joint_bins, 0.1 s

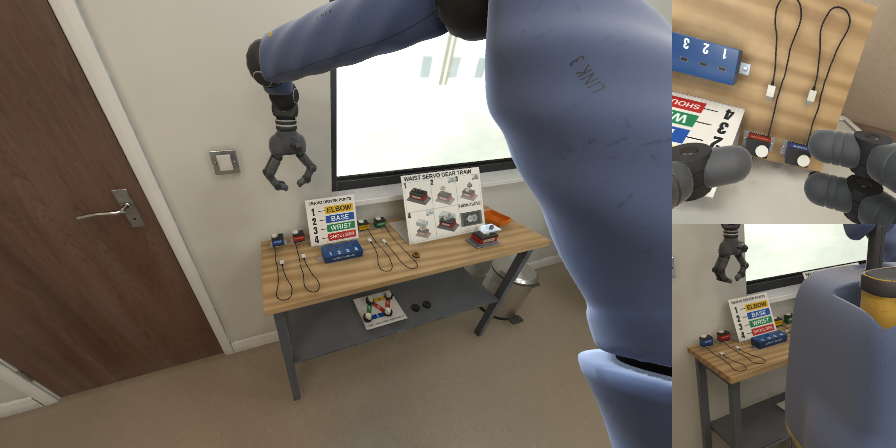R joints 130 0 -123 74 -68 47 46, 842 118 315, -1 3 -100, -44 90 3, 34, tips 0 -32 159, 15 25 160, -15 25 160. Torso joints 551. Base. Head -2 32. Camera 146 -5 608, 84 -3 -54, -4 -100 0

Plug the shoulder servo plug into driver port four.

128 128 128 128 128 128 128 48 128 129 128 128 128 128 128 128 128 128 128 128 128 128 128
